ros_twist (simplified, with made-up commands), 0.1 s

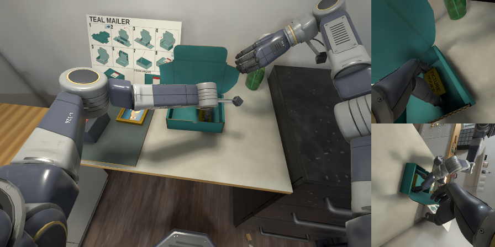R 670 -126 1118, 51 49 -70, -78 61 -14, 40, tips 15 20 124, 21 75 125, 4 75 125, -13 75 122, -27 76 109. L 598 -8 917, 0 0 -100, -100 -3 0, 96, tips 15 9 124, 21 -103 125, 4 -106 125, -13 -103 122, -27 -99 105. Base. Head 8 52. Camera 110 10 1472, 61 9 -79, 14 -99 0

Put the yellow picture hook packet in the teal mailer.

right_twist: {linear: {x: 0.000, y: 0.000, z: 0.000}, angular: {x: 0.00, y: 0.00, z: 0.00}}
right_gripper: {position: 0.040}
right_thumb: {thumb_x: 0.000, thumb_y: 0.000, thumb_z: 0.000}
right_index: {index_x: 0.000, index_y: 0.000, index_z: 0.000}
right_middle: {middle_x: 0.000, middle_y: 0.000, middle_z: 0.000}
right_ring: {ring_x: 0.000, ring_y: 0.000, ring_z: 0.000}
right_little: {little_x: 0.000, little_y: 0.000, little_z: 0.000}
left_twist: {linear: {x: 0.000, y: 0.000, z: 0.000}, angular: {x: 0.00, y: 0.00, z: 0.00}}
left_gripper: {position: 0.096}
left_thumb: {thumb_x: 0.000, thumb_y: 0.000, thumb_z: 0.000}
left_index: {index_x: -0.001, index_y: 0.026, index_z: 0.009}
left_middle: {middle_x: 0.000, middle_y: 0.000, middle_z: 0.000}
left_ring: {ring_x: 0.000, ring_y: 0.000, ring_z: 0.000}
left_little: {little_x: 0.000, little_y: 0.000, little_z: 0.000}
cmd_vel: {linear: {x: 0.000, y: 0.000}, angular: {z: 0.00}}
head: {pan: 0.00, tilt: 0.00}
